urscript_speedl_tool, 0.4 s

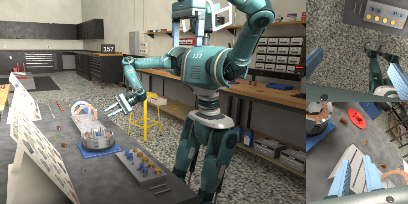R -235 358 1227, -81 39 -43, -53 -80 28, 22. L 103 -6 767, 0 100 0, -46 0 89, 110. Base. Camera 1355, 0 23 97, 100 -1 0

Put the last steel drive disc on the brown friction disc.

speedl(in_tool([-0.215, 0.159, -0.009, 0.29, -0.26, 1.02]), a=5) # right
rq_move(203) # right
speedl(in_tool([0.000, 0.000, 0.000, 0.00, 0.00, 0.00]), a=5) # left
rq_move(0) # left
set_base([0.000, 0.000, 0.000])
